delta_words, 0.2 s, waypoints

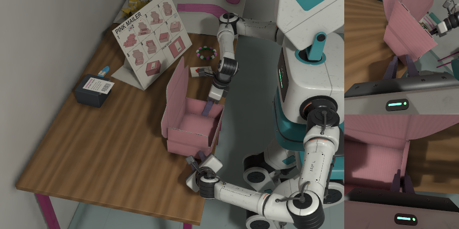R 141 1222 1257, -26 96 5, 28 2 96, 9. L 94 1188 980, -8 51 86, 68 -60 42, 29. Base. Camera 1247, 0 70 71, 100 0 0

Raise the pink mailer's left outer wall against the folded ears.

R right 3 down 8 tipaway 1 ccw 1 tipright 1 close 4 L left 9 up 10 away 8 tipnear 2 ccw 8 tipright 13 open 19 B500500500
